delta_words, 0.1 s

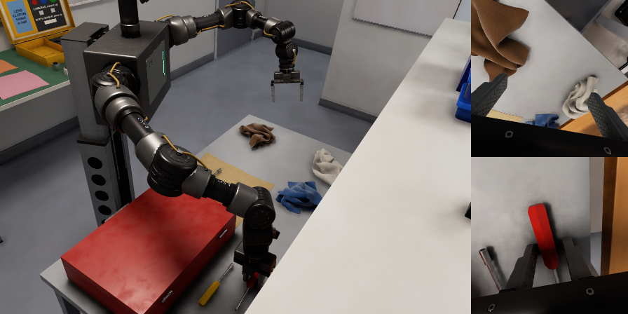R 115 927 632, 4 100 -3, 88 -5 -48, 37. L 283 748 1444, 13 95 -28, 98 -17 -12, 110. Base. Camera 941, 4 60 80, 100 -7 0

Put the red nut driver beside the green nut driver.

R right 0 close 37 L right 0 B500500500
